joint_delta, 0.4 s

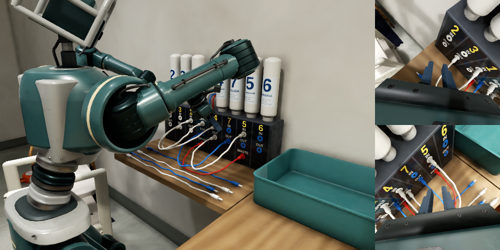R joints 116 27 -117 111 -107 82 -60, 503 -142 961, 51 -28 -81, -55 -83 -6, 22. L joints 117 38 -118 116 -112 80 -66, 505 202 960, 52 28 -81, 55 -83 6, 22. Torso joints 337. Base. Camera -290 -740 1273, 69 66 -29, 69 -73 -1

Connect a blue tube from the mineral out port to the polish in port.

R518578450537558605674500 L484473498487589646728500 B500500500
